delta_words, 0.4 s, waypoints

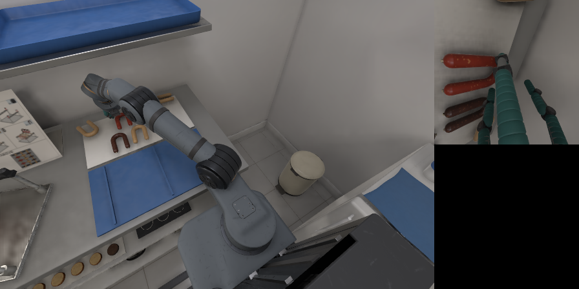R -502 617 676, -28 81 51, -96 -29 -7, 81. Base. Camera 667, 0 81 59, 100 0 0

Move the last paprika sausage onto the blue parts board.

R left 3 down 16 near 2 tipright 1 B500500500
